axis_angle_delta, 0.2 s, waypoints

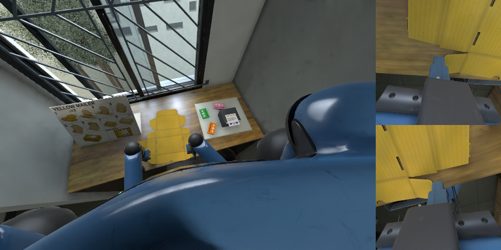R 281 -125 36, 0 -1 -100, -17 -99 1, 0. L 333 180 38, 0 2 -100, -16 -99 -2, 0. Base. Camera 89 -20 865, 42 -14 -89, -31 -95 0

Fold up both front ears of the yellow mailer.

right position: -0.1 -1.0 -1.6; rotation: 0.93 -0.30 0.19 0.7
left position: 0.2 0.9 -1.7; rotation: -0.97 0.18 -0.17 1.2; gripper: 0.0
base: 0.0 0.0 0.0
